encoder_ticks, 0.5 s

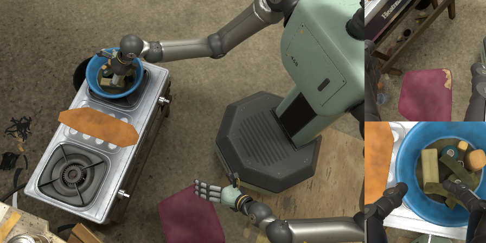R joints 22 15 1 97 19 -97 99, 637 -411 659, 37 -22 -90, -52 -86 0, 48, tips 0 -34 145, 23 102 130, 0 32 147, -23 102 130. L joints 4 42 -16 111 -64 -10 93, 454 120 586, 24 -72 -65, -93 3 -38, 126, tips 0 76 145, 23 -74 147, 0 -74 147, -23 -74 147. Torso joints 506. Camera 665 235 1703, -17 -32 -93, -91 42 2
2296,2222,2060,3154,2261,945,3173,48,0,-34,145,23,102,130,0,32,147,-23,102,130,2089,2526,1863,3308,1324,1939,3110,126,0,76,145,23,-74,147,0,-74,147,-23,-74,147,506

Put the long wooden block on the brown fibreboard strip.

2300,2226,2058,3160,2258,934,3177,48,0,-34,145,23,103,129,0,32,147,-23,103,129,2094,2530,1865,3317,1319,1939,3124,126,0,76,145,23,-74,147,0,-74,147,-23,-74,147,473
